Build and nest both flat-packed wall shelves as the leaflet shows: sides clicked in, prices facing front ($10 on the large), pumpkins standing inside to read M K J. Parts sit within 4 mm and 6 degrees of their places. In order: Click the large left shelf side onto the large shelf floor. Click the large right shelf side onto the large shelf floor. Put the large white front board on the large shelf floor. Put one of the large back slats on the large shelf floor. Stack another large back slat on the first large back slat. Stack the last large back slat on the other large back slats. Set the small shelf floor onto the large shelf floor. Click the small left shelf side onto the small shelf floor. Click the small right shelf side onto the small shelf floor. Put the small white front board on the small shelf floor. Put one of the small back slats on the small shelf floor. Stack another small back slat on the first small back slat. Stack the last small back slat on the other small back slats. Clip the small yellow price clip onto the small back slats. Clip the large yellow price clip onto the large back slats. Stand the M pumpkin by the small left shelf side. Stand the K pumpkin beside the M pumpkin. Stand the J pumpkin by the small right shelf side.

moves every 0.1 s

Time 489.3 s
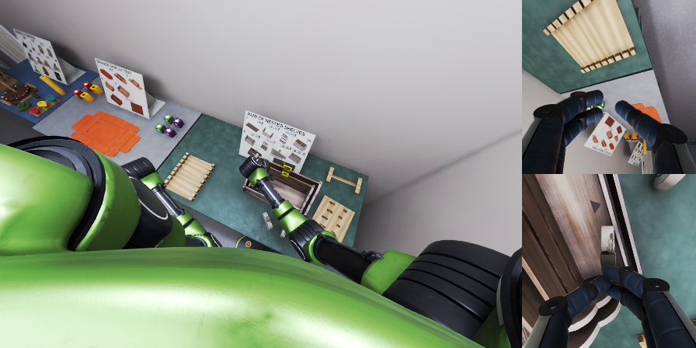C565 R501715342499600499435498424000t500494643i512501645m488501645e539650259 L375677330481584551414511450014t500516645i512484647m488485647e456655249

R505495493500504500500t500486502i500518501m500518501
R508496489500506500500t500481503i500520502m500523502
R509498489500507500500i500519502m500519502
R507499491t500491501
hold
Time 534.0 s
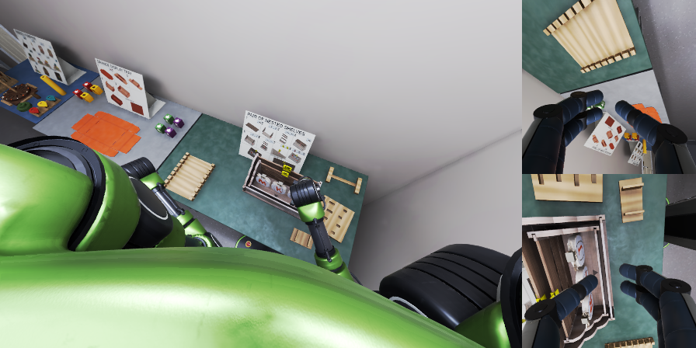C565 R540686305497600496454495411026t500478646i512521647m488521647e564653215 L375677330481584551414511450014t500516645i512484647m488485647e456655250

R495488488
hold
hold
hold
hold
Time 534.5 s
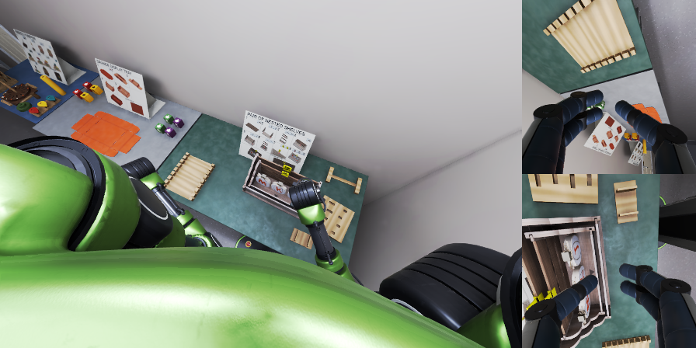C565 R539684303497600495454494411026t500478646i512521647m488521647e565653214 L375677330481584551414511450014t500516645i512484647m488485647e456655250

hold
hold
hold
hold
hold
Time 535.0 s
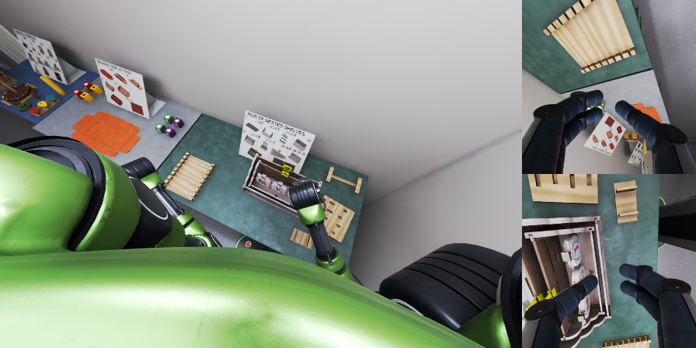C565 R539684303497600495454494411026t500478646i512521647m488521647e565653214 L375677330481584551414511450014t500516645i512484647m488485647e456655250

done
